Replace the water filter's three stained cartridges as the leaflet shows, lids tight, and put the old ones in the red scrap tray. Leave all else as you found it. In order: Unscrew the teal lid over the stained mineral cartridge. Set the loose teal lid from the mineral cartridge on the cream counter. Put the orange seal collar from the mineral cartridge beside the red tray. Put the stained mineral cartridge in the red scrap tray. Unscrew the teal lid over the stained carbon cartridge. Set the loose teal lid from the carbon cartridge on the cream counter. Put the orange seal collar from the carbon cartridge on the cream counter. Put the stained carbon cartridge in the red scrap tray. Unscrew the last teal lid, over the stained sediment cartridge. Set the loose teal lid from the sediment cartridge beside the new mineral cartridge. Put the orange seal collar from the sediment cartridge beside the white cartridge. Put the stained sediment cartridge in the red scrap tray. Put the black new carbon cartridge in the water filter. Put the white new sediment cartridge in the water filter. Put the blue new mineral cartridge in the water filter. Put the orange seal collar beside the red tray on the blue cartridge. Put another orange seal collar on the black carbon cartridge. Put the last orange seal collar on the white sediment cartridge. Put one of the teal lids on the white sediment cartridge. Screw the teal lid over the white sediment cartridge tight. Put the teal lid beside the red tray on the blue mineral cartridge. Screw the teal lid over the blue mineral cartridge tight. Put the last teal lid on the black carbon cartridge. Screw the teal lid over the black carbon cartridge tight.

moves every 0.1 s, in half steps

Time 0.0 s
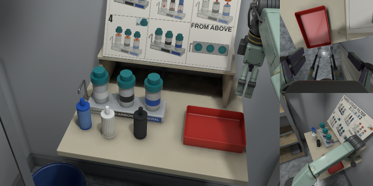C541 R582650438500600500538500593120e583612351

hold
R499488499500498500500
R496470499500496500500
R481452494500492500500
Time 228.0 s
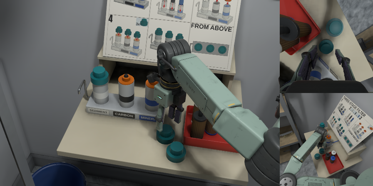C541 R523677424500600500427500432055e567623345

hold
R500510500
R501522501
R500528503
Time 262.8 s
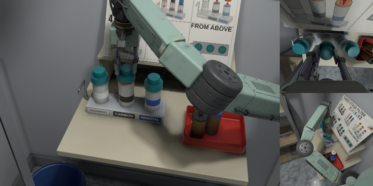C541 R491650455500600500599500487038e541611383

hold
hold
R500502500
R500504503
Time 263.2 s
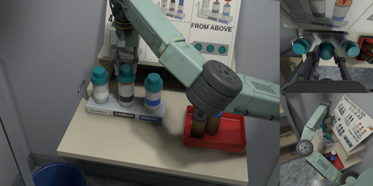C541 R491650455500600500599500487038e541611383

R500508503
R500508503
R500510500
R500508500
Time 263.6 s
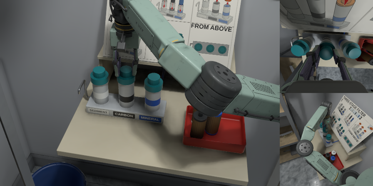C541 R491652456500600500599500486038e541611383

R499508499
R500508500
R500508500
hold
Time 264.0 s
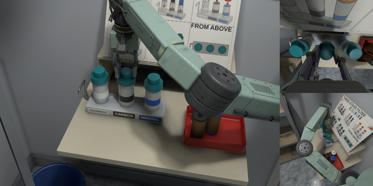C541 R491653456500600500599500486038e541612383

hold
R499504501500540500490
R499504501500582500500
R499504501500606500500
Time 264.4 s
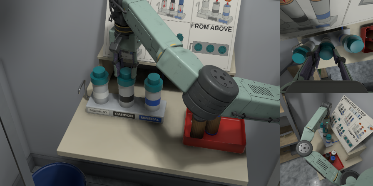C541 R491653456500600500587500452038e540614383

R499504501500612500500
R499504501500616500500
R499504501500616500500
R499504501501616499500
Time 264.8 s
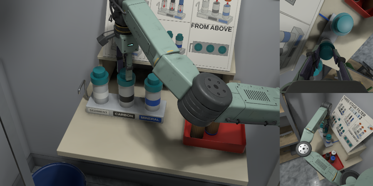C541 R491653455500600500524500403038e537619383

R499504501501618499500e494512500
R497504503500618500500
R497504503501616501500e497508500
R497504503501614499500e503496500
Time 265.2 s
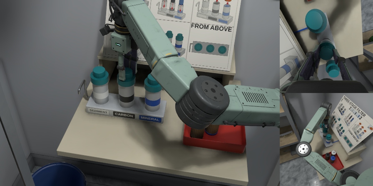C541 R491653455500600500452500412038e536621383

R499504504500616500500
R500504503501618501500e496508499
R500504503501616499500e501498499
R500502503501616499500
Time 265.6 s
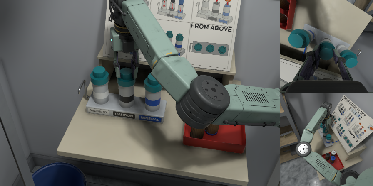C541 R491653455500600500401500487038e537621383

R500502503501618499500e500500500
R500502503501618499500e500500500
R500502503501616499500
R500502503500618500500e499502501
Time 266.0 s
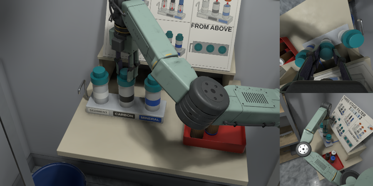C541 R491653455500600500418500557038e536622383

R500502503500616500500e501494501
R500500503500616500500
R501500501499614499500e501496501
R501500501499610499500
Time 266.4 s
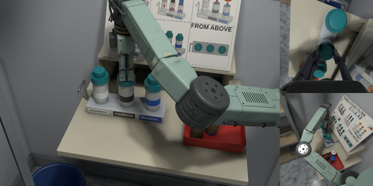C541 R491653455500600500498500600038e537621383

R501500501500594500510e497502503
R501500501500562500509
hold
R500498500499498499500
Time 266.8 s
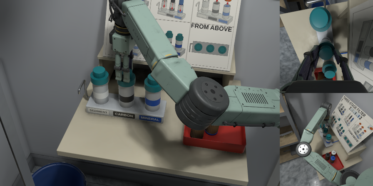C541 R491653456500600501534499594047e536622383

R500494497499482499500
R500496497500450500500
R500498497500418500500
R500500500500398500500
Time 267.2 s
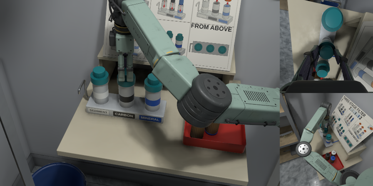C541 R491653455500600500491500600047e537620383

R500500500500388500500
R500500500500388500500
R500498500500386500500
R500498500500386500500
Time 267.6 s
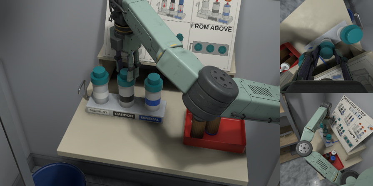C541 R491653455500600500421500561047e540614383

R500500500500388500500e508484499
R500500500500386500500e503494500
R500502500500388500500
R499500499500386500500e500500500
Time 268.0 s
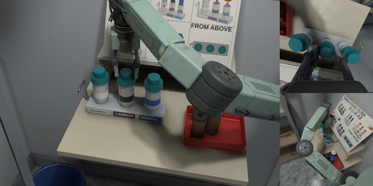C541 R491653455500600500401500483047e541611383

R500498500500388500500e499504499
R500500500500388500500e496510499
R500500500500388500500
R500500500500388500500e500502500
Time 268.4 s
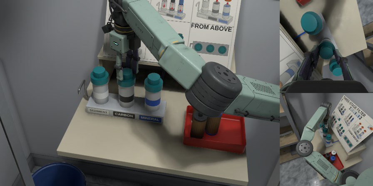C541 R491653455500600500446500416047e541611383

R500500500500388500500
R500500500500388500500e499502499
R501500499500386500500e499502499
R500500500500386500500e496508499
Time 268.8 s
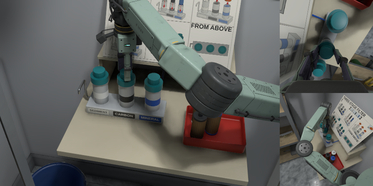C541 R491653455500600500516500401047e541612383

R500500500500388500500e499502501
R501500501500386500500e501496501
R500504500500390500500e499500501
R500504500500394500500
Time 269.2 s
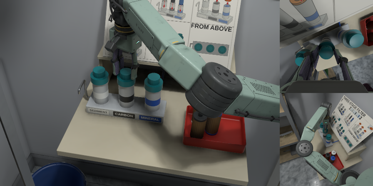C541 R491653455500600500588500452047e541612383

R500504500500404500460e506488502
R500500500500440500460
R500500500500478500460
R500500500500496500460
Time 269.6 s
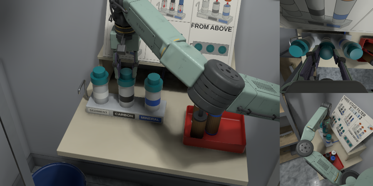C541 R491653455500600500599500486038e542610383

hold
hold
hold
hold
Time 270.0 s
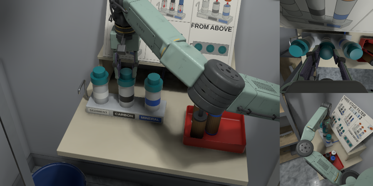C541 R491653455500600500599500487038e542610383

R500500500500542500500
R500500500500584500500
R500500500500606500500
R500500500500610500500
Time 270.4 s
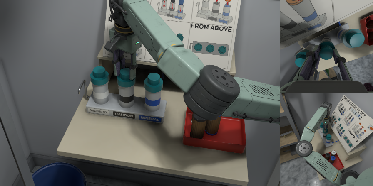C541 R491653455500600500575500433038e540613382

R500500500500614500500
R500500500500614500500
R500500500500616500500
R500500500499616499500
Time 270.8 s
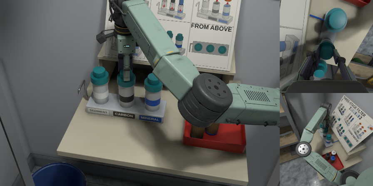C541 R491653455500600500500500400038e538619382

R500500500499614499500e495510503
R500500500500614500500e499500501
R500500500500614500500
R500500500500612500500e499506499
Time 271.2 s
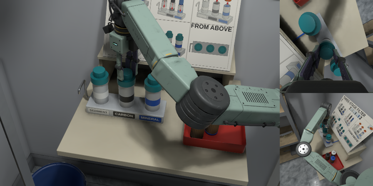C541 R491654455500600500434500425038e537621383

R500500500500616500500e501498499
R500500500500616500500
R500500500500616500500e503496500
R501500499500614500500
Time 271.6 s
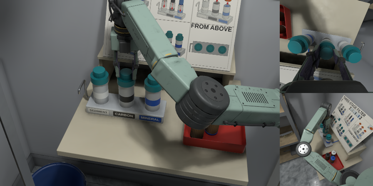C541 R491654455500600500400500500038e537621383

R501500499500614500500e497508500
R500500500500616500500e501496499
R500500500500614500500
R500500500500614500500e500500500
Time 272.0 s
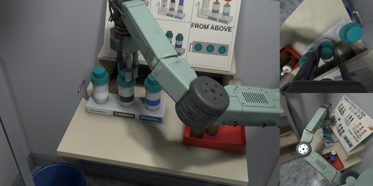C541 R491654455500600500441500581038e536622383

R500500500500616500500e504492498
R500500500500612500500
R500500500500608500500e497506500
R500500500500598500510e504492498
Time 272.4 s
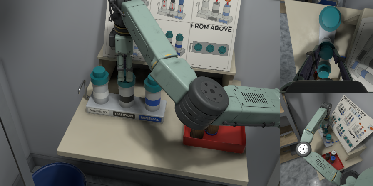C541 R491654455500600500517500599038e536622383

R499500499500560500509
R499500499500522500500
R500498500500498500500
R501496501500484500500
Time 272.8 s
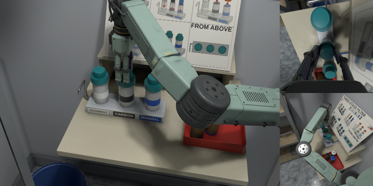C541 R491654455500600500532500595047e537620383

R501496501500452500500
R500500500500418500500
R499500499500396500500
R500500500500390500500e517468499
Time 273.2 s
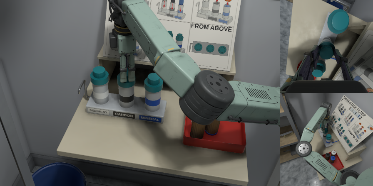C541 R491653455500600500472500596047e538617383

R500500500500386500500
R500498500500386500500
R500498500501388501500e503494497
R501500499501386501500
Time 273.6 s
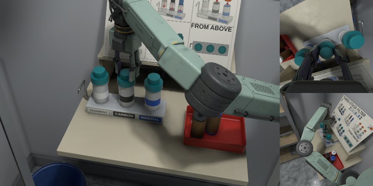C541 R491653456500600500410500545047e541612383

R500502500500388500500e499506499
R500500500500384500500
R499500501500386500500e499502501
R500498497500388500500e499502499
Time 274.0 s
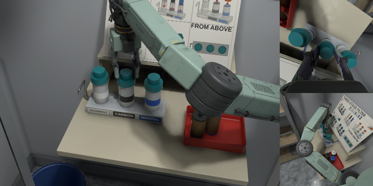C541 R491653455500600500407500464047e541612383

R500500500500386500500e500500500
R500500500500386500500e500500500
R501500501500386500500e500500500
R500500500500386500500e497506500
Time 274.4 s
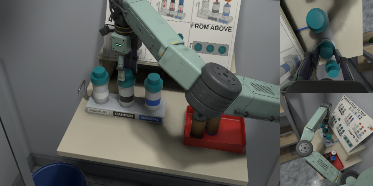C541 R491653455500600500463500407047e541612383

R500500500500386500500
R500500500500384500500e499502499
R500500500500386500500
R500502500500388500500e499504499
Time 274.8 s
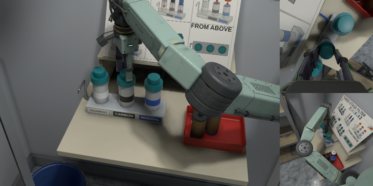C541 R491653455500600500544500410047e541611383

R500502500500386500500e500504500
R500502500500386500500e496510499
R500502500500392500500e497504500
R500502500500402500460
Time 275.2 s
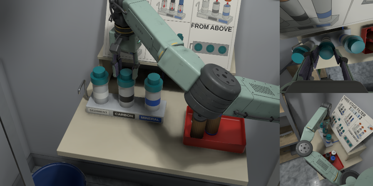C541 R491654455500600500595500470047e541612383

R500502500500442500460
R500500500500480500460
R500500500500498500460
R500500500500502500490
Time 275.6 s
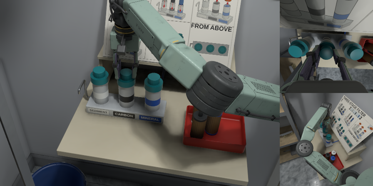C541 R491654455500600500599500486038e542611383

R500500500500500500490
R500500500500500500490
hold
hold
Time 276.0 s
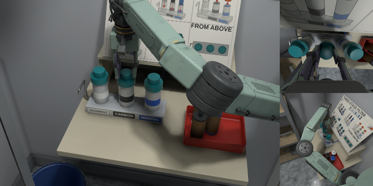C541 R491654455500600500599500486038e542611383

hold
R500502500500542500500
R500502500500582500500
R500502500500606500500
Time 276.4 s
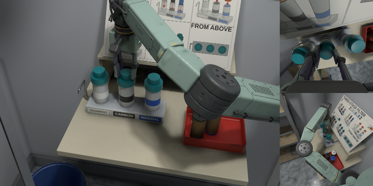C541 R491654455500600500591500459038e541613383

R500502500500612500500
R500502500500616500500
R500502500500614500500e483534501
R500502500500616500500
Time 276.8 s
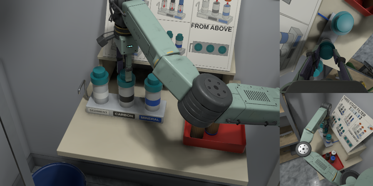C541 R491654455500600500522500402038e538619382

R500502500500612500500
R500502500499614499500e501498501
R500502500499614499500
R500502500500616500500e501500499
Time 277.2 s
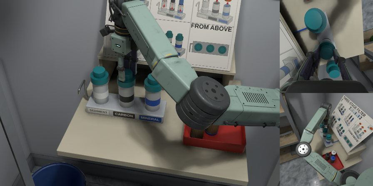C541 R491654455500600500451500413038e537621383

R500502500500614500500e503498497
R500502500500614500500
R500502500500614500500e500502500
R500502500500614500500e501494501
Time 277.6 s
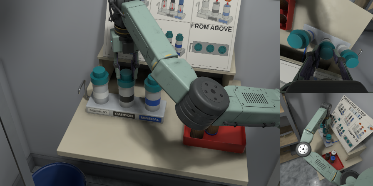C541 R491654455500600500401500489038e536622383

R500502500500614500500
R500502500500614500500e501496499
R500502500500616500500
R500502500500614500500
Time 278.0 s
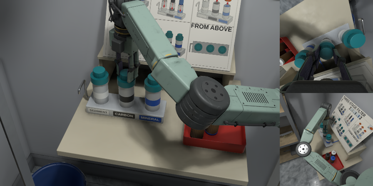C541 R491654455500600500425500566038e536621383

R500502500500616500500e503500497
R500502500500614500500e505492497
R500502500500614500500e501500499
R500502500500608500500e504492498
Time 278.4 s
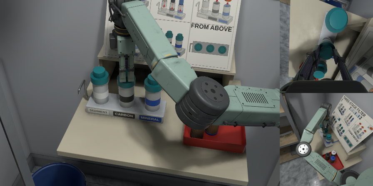C541 R491654455500600500498500600038e536622383

R500502500500596500510
R500502500500562500509
R500500500
R500496500501498501500
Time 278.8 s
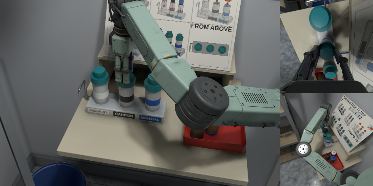C541 R491654455500600500534500594047e536622383

R500494500501482501500
R500496500500450500500
R500498500500418500500
R500500500500398500500
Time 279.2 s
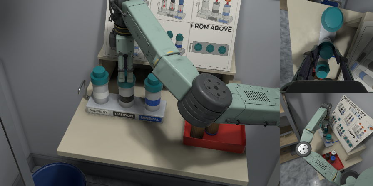C541 R491654455500600500492500600047e537619382

R500500500500390500500
R500500500500386500500
R499500499500388500500e516466500
R500500500500388500500
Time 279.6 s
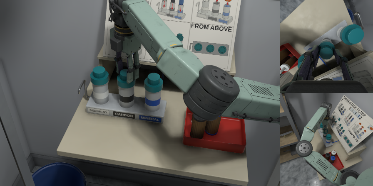C541 R491654455500600500422500562047e540613383

R500498500500386500500e506492500
R500500500500386500500
R500500500500386500500e499506499
R501498499500388500500
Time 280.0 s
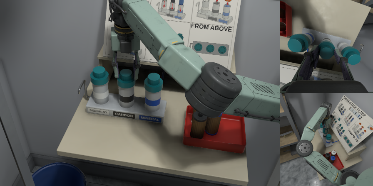C541 R491654455500600500402500483047e541612383

R500502500501388501500e496510496
R500500500500388500500
R500500500500388500500e497504500
R500500500500388500500e500502500
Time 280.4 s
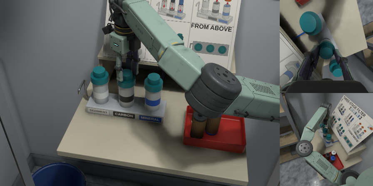C541 R491654455500600500446500416047e541612383

R500500500500386500500e501498501
R499500499500388500500e500500500
R500500500500388500500e500500500
R500500500500388500500e497504500
